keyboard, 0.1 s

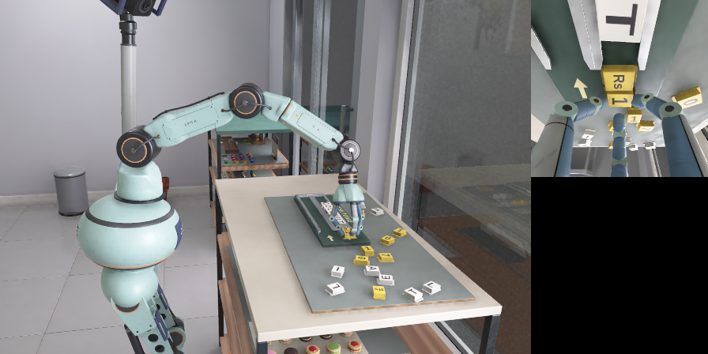R 270 608 1330, 5 94 -34, 93 -17 -32, 30, tips 0 -26 147, 23 14 148, -14 8 144. Base. Camera 658, 0 31 95, 100 -1 0

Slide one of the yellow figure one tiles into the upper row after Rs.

> a1 f1 w7 x15 index -1 1 0
